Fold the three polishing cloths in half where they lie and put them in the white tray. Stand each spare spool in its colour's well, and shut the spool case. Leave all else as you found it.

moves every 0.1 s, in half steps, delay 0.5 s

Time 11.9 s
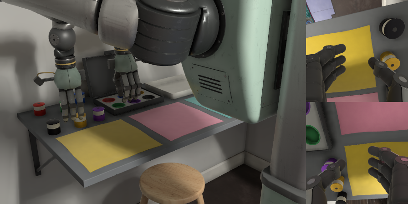C520 R475593514501600500561499420041t500470645i523529646m500529646r477529646e543494522 L435596483501600500463500593042t500530645i523471647m500471647r477471647e425497415

R500522497 L500514500500488500500
R500512497 L501508501500492500500
hold
hold
hold
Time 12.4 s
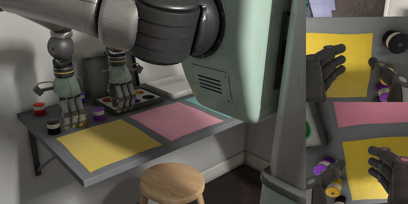C520 R470602511500600500561499420041t500470645i523529646m500529646r477529646e538500519 L432602482500600500446500584042t500531645i523471647m500471647r477471647e424502415

hold
R504502502
R506502503 L506500497
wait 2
L503502500
hold
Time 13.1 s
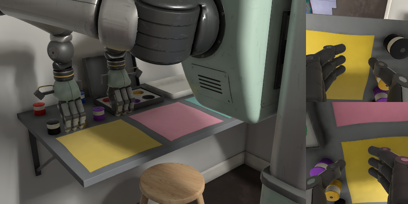C520 R469605510500600500561500420042t500470645i523529646m500529646r477529646e537502519 L432605483500600500440500580042t500531645i523471647m500471647r477471647e424503416

hold
R501506499 L501506499
R500514497 L501512499
R499522496 L501518499
R499524496 L500520500
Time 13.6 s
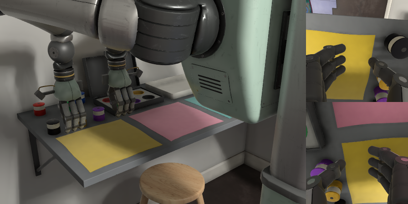C520 R470605511500600500561500420042t500470645i523529646m500529646r477529646e537502519 L433605482500600500440500580042t500531645i523471647m500471647r477471647e424503416

R499524496 L499522499
R497526497 L500524497
R497526494 L501524499
R497526494 L501522499
R497520497 L501518499e501500504
